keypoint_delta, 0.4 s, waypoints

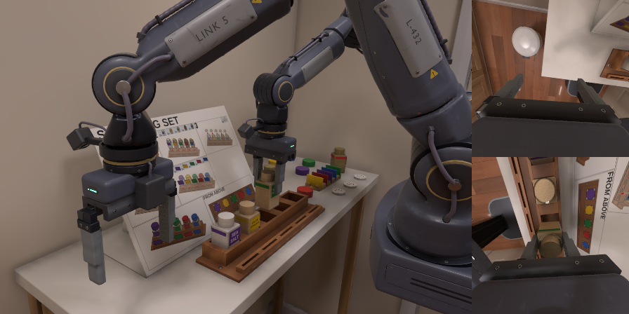R 86 312 795, 1 100 0, -79 0 62, 46. L -127 269 429, 0 100 0, 54 0 84, 110. Base. Camera 427, 1 29 96, 100 -3 0

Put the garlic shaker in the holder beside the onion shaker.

R494512494492500506505500490 L500500500 B500500500
